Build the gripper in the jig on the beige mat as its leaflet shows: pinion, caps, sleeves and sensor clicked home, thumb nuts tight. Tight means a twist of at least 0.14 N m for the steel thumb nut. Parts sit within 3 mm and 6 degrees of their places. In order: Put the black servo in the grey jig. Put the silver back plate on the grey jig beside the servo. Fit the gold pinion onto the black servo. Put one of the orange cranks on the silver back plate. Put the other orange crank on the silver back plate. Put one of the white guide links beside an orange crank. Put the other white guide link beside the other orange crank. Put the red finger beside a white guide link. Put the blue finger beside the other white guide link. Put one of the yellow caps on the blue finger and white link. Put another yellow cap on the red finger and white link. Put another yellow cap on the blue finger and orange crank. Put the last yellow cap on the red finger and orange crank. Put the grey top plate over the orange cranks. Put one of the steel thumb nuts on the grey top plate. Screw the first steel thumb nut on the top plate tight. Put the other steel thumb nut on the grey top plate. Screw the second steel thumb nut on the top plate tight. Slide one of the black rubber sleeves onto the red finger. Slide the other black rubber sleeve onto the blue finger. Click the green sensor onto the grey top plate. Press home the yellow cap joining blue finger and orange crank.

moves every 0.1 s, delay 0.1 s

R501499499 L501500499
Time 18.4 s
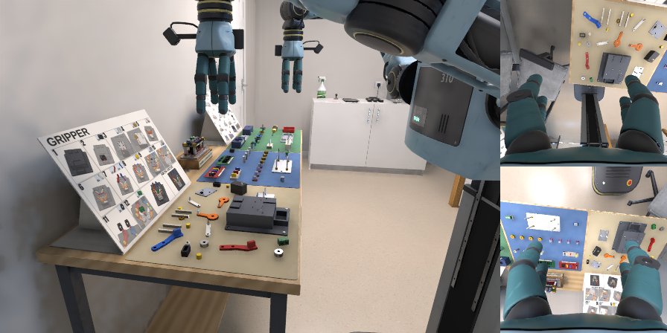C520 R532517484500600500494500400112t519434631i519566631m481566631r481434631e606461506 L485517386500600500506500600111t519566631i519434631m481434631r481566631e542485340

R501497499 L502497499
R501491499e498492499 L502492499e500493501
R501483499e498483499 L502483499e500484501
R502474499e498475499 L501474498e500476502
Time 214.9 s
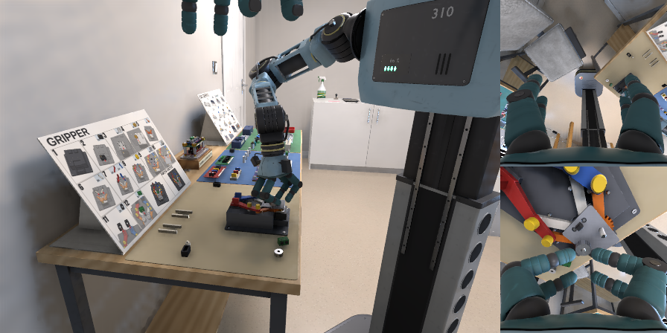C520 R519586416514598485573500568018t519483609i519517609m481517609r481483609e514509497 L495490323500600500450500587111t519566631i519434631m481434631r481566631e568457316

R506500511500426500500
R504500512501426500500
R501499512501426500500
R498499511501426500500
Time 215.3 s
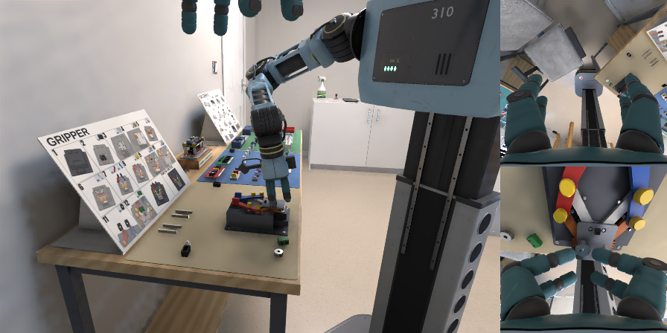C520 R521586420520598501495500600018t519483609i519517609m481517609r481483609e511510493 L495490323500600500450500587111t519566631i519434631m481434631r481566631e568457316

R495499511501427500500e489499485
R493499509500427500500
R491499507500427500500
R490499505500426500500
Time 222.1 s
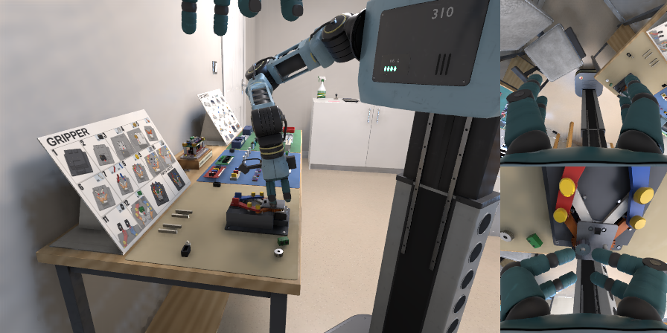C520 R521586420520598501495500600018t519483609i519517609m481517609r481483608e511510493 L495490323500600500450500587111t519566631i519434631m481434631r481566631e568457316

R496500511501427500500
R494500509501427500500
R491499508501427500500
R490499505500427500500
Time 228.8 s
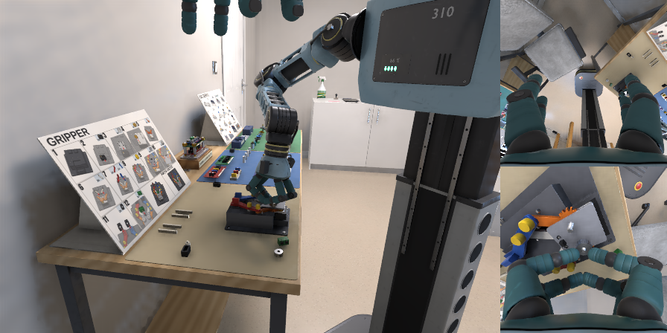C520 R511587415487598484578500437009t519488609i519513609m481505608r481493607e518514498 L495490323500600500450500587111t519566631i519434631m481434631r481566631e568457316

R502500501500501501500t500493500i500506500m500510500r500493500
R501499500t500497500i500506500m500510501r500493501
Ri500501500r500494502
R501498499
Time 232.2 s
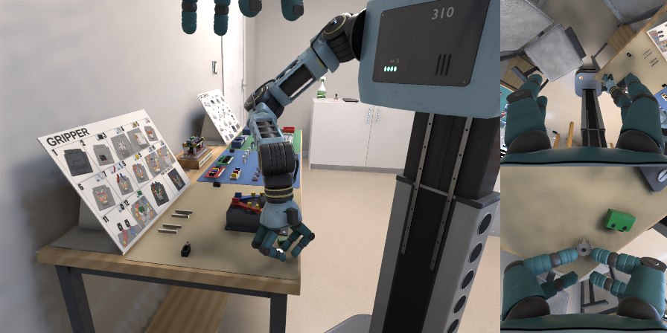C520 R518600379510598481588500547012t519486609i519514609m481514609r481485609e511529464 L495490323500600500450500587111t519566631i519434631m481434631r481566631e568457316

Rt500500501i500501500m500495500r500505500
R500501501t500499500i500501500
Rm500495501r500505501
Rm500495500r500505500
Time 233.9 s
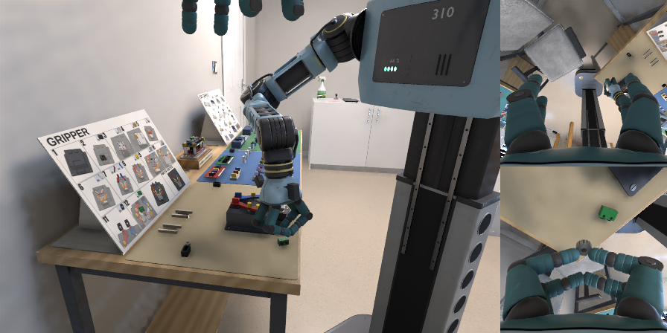C520 R518585381511598482582501557009t519488608i519513609m481506608r481494607e507524467 L495490323500600500450500587111t519566631i519434631m481434631r481566631e568457316

R495490538501437499500
R496496539501434499500
R497498534501433499500
R497499528501433500500
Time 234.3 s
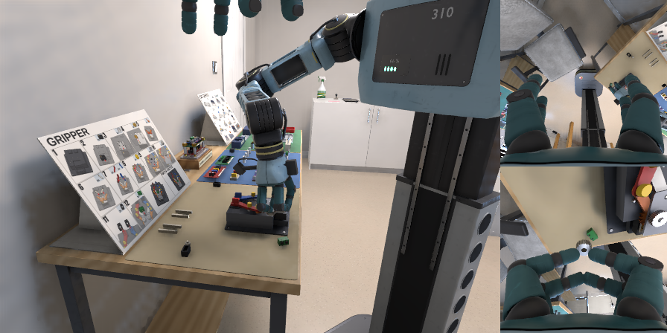C520 R516579395520598496519501598009t519488608i519513609m481506608r481494607e504515473 L495490323500600500450500587111t519566631i519434631m481434631r481566631e568457316

R498499524501433500500
R498500523501434500500
R499499522501434500500
R499499522501434500500
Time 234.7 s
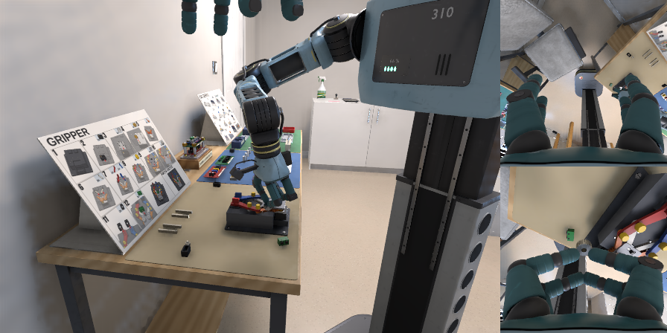C520 R515579404517598511444500583009t519488608i519513609m481506608r481494607e502512473 L495490323500600500450500587111t519566631i519434631m481434631r481566631e568457316

R499499523501434500500
R499500524501434500500e496486506
R499500529501434500500
R498500534501435500500
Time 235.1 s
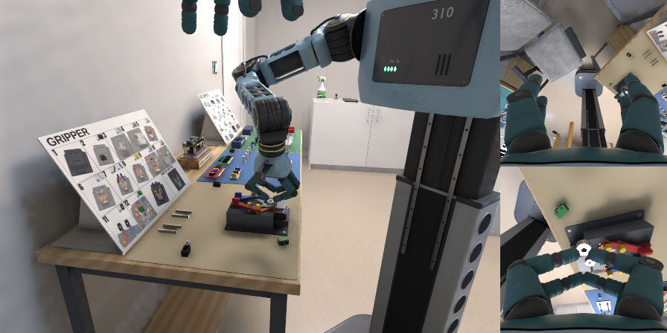C520 R514579411506598519404500529009t519488608i519513609m481506608r481494607e501509474 L495490323500600500450500587111t519566631i519434631m481434631r481566631e568457316

R498499538501437500500
R498499538501440500500
R498500534501447500500
R499502528501457500500
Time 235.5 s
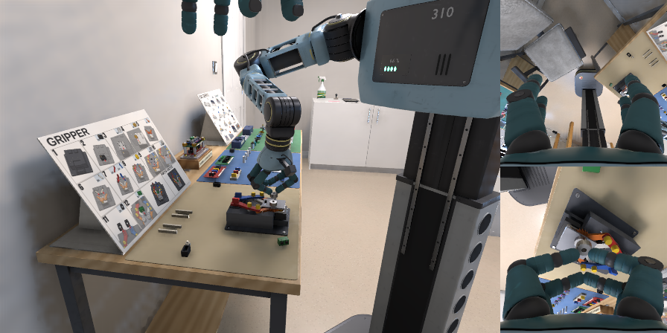C520 R513579424489598517414499448009t519488608i519513609m481506608r481494607e504502488 L495490323500600500450500587111t519566631i519434631m481434631r481566631e568457316

R499506519501472500500
R501509510501485500500
R501507504501494500500
R501504501t500503498m500496498r500504498
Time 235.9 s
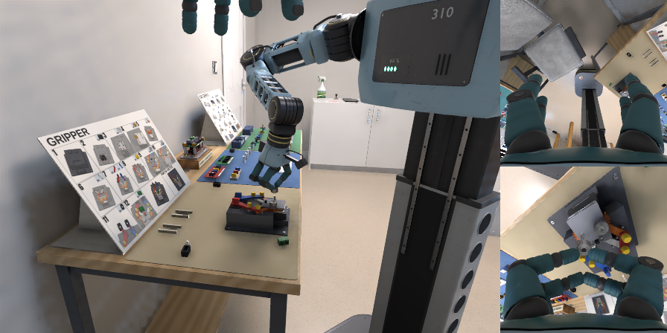C520 R512582430484598513436500424009t519488608i519513609m481506608r481494607e507500493 L495490323500600500450500587111t519566631i519434631m481434631r481566631e568457316

Rt500502499i500496497m500498499r500502499
Ri500497498m500499500r500501500
hold
Rm500498499
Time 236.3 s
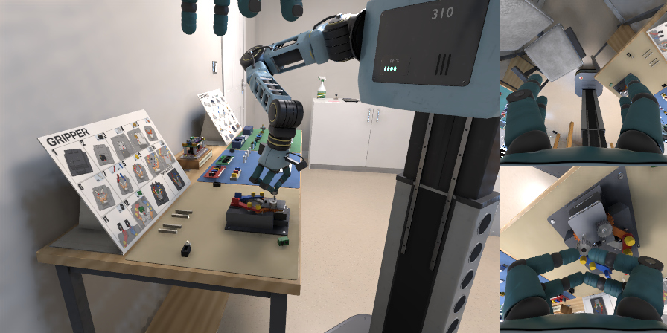C520 R512582431484598514436500423009t519488609i519513609m481506609r481493608e507500493 L495490323500600500450500587111t519566631i519434631m481434631r481566631e568457316

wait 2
R502500499501500501500
R502501498502500503500
R502502498
R502503499
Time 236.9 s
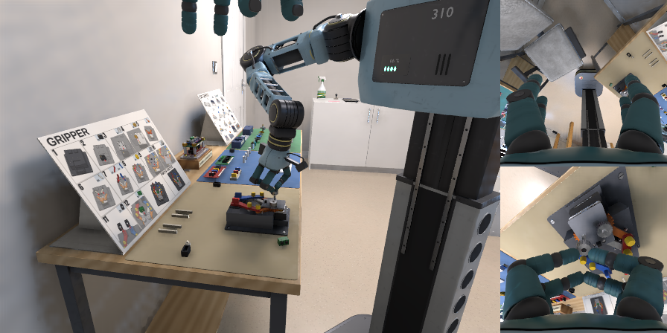C520 R512582430482597515436500423009t519488609i519513609m481506609r481493609e506501491 L495490323500600500450500587111t519566631i519434631m481434631r481566631e568457316

R502503500
R502503500
hold
hold
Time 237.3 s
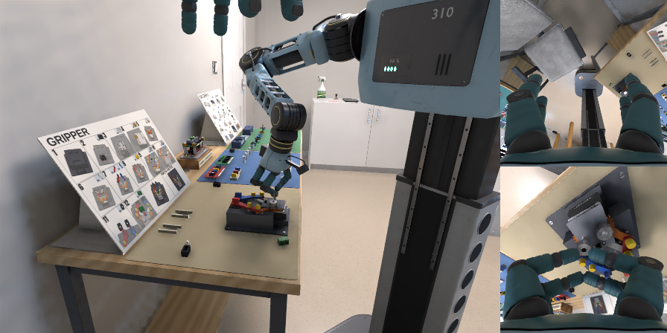C520 R512584430481597515436500423009t519488609i519513609m481506609r481493609e506502491 L495490323500600500450500587111t519566631i519434631m481434631r481566631e568457316

hold
R500501497500482500500
R498502494500464500500
R498503492501450500500
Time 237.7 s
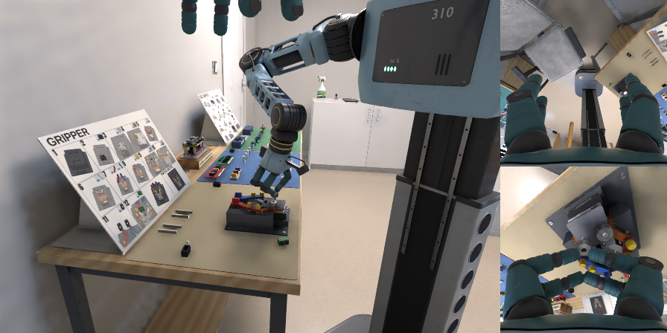C520 R512584430481597515439500421009t519488609i519513609m481506609r481493609e506502491 L495490323500600500450500587111t519566631i519434631m481434631r481566631e568457316

R498503492500448500500i500496497r500503498
R499503493500459501500m500497498
R500502495500473500500i500495496m500496497r500504497
R501501497500487500500t500503498i500494496
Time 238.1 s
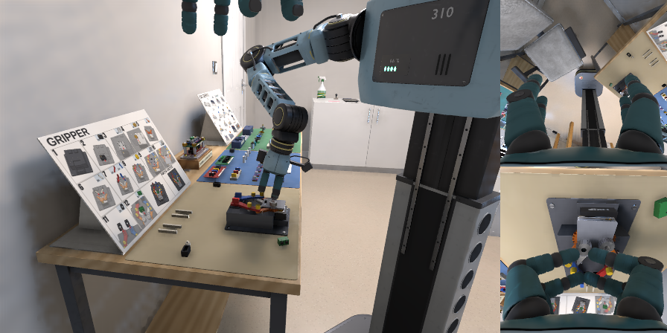C520 R511585427476597501495500400009t519488609i519513608m481506609r481494608e508500493 L495490323500600500450500587111t519566631i519434631m481434631r481566631e568457316

R501501499t500504498m500495496r500505496
Rt500503499i500496498m500497498r500503498
Rt500502499i500497498m500499499r500501499
Rm500498499r500502499
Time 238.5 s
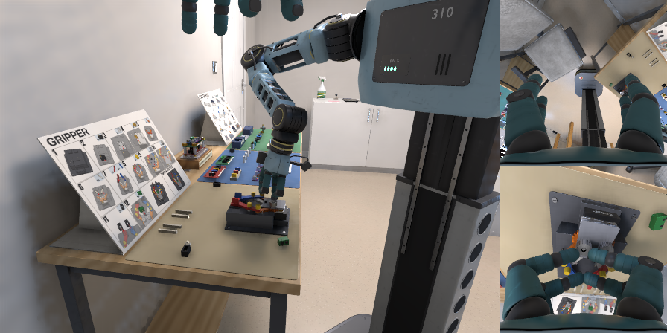C520 R511586426476597499503500400009t519488609i519513608m481506608r481494608e508499494 L495490323500600500450500587111t519566631i519434631m481434631r481566631e568457316

Ri500496498
Rt500503498i500495497m500497498r500503498
R501500500500502501500m500496497r500504497
R501500502500512501500t500504497i500494496m500495496r500505496
R502500504500525500500
R503500507500544500500r500505497e494505490
R505500509500559500500t500503498i500496497m500497498r500503498
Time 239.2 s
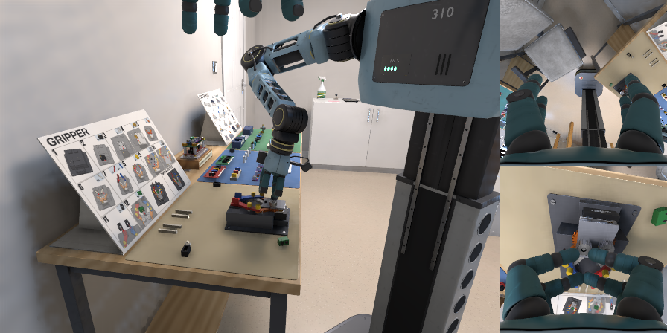C520 R511586427476597502491500400009t519488609i519513608m481506608r481494608e507500493 L495490323500600500450500587111t519566631i519434631m481434631r481566631e568457316

R507500510500568500500i500495497
R510500509500571500500t500504498i500494497m500496498r500504498
R512500507500572500500i500494496m500495497r500505497
R513500505500573500500
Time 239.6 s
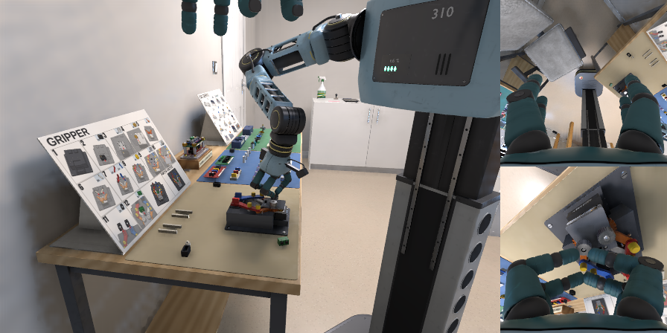C520 R513586431484597517427500432009t519488609i519513608m481506608r481494608e506503490 L495490323500600500450500587111t519566631i519434631m481434631r481566631e568457316

R513500502500573500500
R514500500500572500500
R513500497500572500500
R513500495500572500500
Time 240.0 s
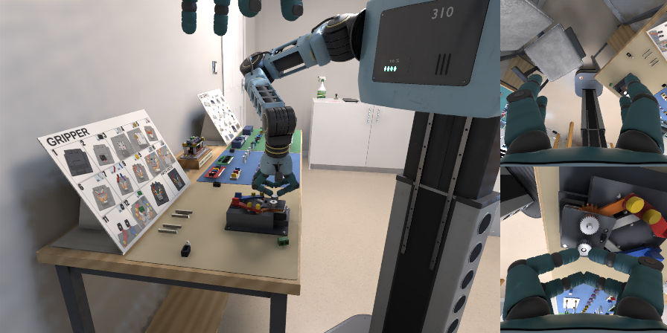C520 R518586432505597523402501520009t519488609i519513608m481506608r481494608e508505491 L495490323500600500450500587111t519566631i519434631m481434631r481566631e568457316

R511500492500572500500e505496510
R510500491500572500500
R507500489500572500500
R505500488500572500500
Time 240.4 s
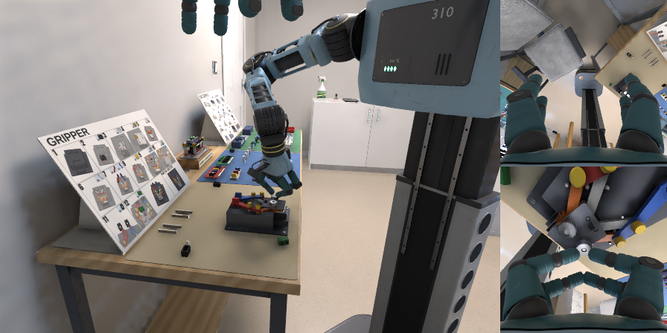C520 R521586430520597513442501581009t519488609i519513608m481506608r481494608e509504493 L495490323500600500450500587111t519566631i519434631m481434631r481566631e568457316

R502500488500572499500
R500500488499572500500
R497500488499572500500
R495500489499572500500
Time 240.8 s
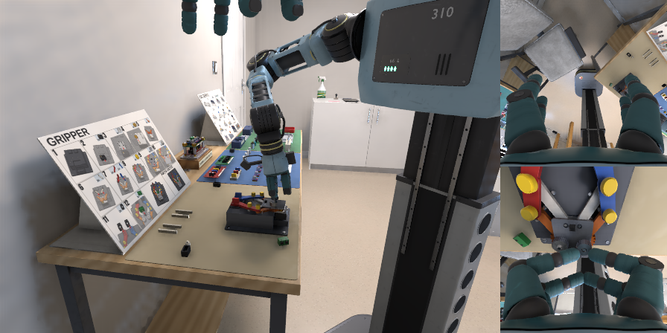C520 R522586424522597492533501594009t519488609i519513608m481506608r481494608e514502500 L495490323500600500450500587111t519566631i519434631m481434631r481566631e568457316

R493500491499572500500
R491500493499572500500
R490500495500572500500
R489500498500573499500
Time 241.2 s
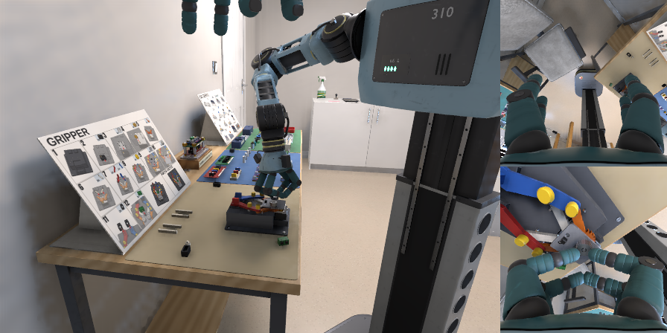C520 R519586421508597477593501538009t519488609i519513608m481506608r481494608e517501504 L495490323500600500450500587111t519566631i519434631m481434631r481566631e568457316

R489500500499573500500e501504499
R490500502499571500500
R492500503499561500500
R494500504499547500500t500503498i500495498m500496498r500503498
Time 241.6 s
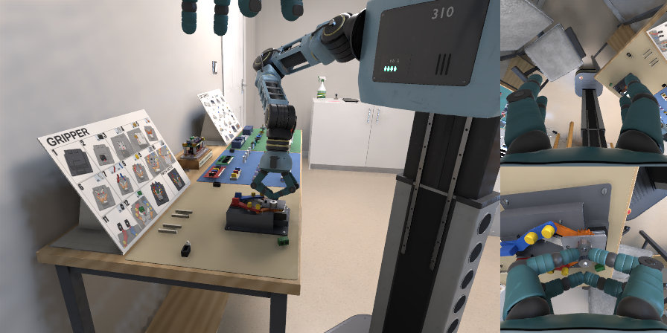C520 R514586421489597478590500456009t519488609i519513608m481506608r481494608e517503503 L495490323500600500450500587111t519566631i519434631m481434631r481566631e568457316

R497500502500528500500t500501499i500498499m500499499r500501499
R499499501500514501500t500499500i500501500m500501500r500499500
Rt500497500i500504500m500503500r500497500
Rt500494500i500506500m500505500r500495500
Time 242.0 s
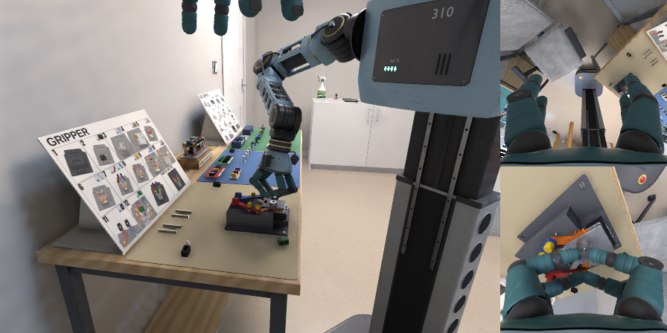C520 R513586422482597483570500429010t519487609i519513608m481507609r481493608e518504503 L495490323500600500450500587111t519566631i519434631m481434631r481566631e568457316

Rt500496500i500504500m500509500r500491500
Ri500501500m500509500
hold
R502500500501498500500
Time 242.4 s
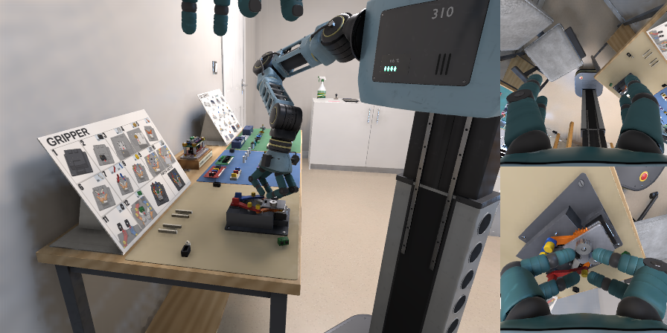C520 R513586422482597483570500429019t519483609i519518608m481515609r481485608e518504503 L495490323500600500450500587111t519566631i519434631m481434631r481566631e568457316

R503500499502488498500r500498500
R505499498504475497500i500500501r500499501
R508499496503457497500
R511499496502443499500
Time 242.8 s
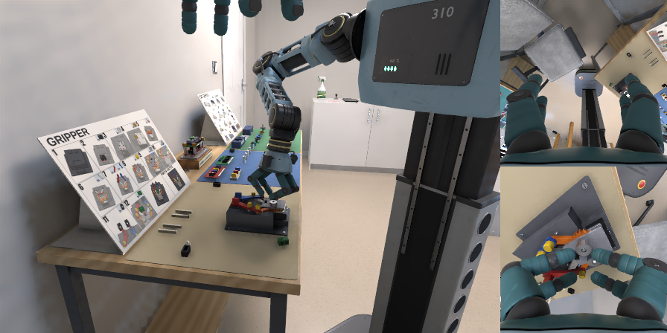C520 R513586422487598483581501442018t519483609i519517609m481517609r481483609e517504503 L495490323500600500450500587111t519566631i519434631m481434631r481566631e568457316

R512500497501434499500
R513499499500431500500
R513499501500430500500
R513499503500430500500
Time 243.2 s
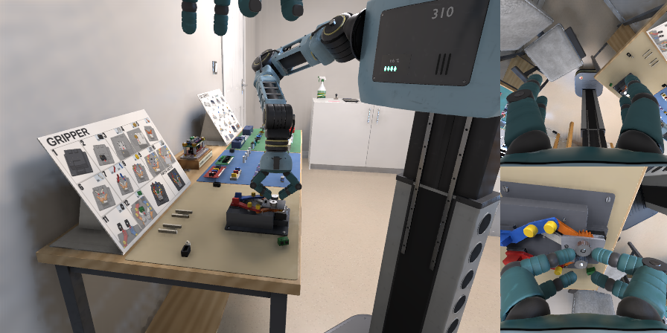C520 R517586421501598480600500503018t519483609i519517609m481517609r481483609e517502503 L495490323500600500450500587111t519566631i519434631m481434631r481566631e568457316

R511499505500430500500e492500492
R510499507500430500500e490500490
R507499509500430500500
R506500510500430500500
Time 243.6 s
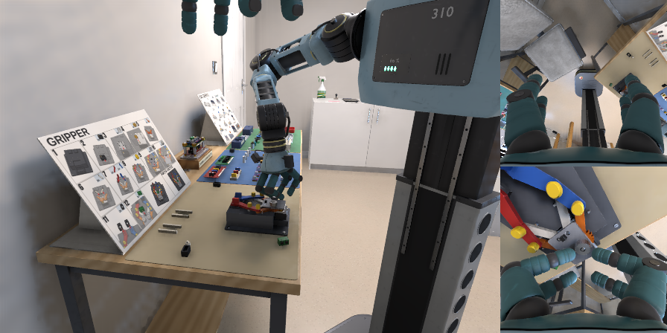C520 R521586423515598487566500575018t519483609i519517609m481517609r481483609e514502501 L495490323500600500450500587111t519566631i519434631m481434631r481566631e568457316

R504500511500430500500
R502499512501430500500
R499499512501430500500
R497499511501430500500
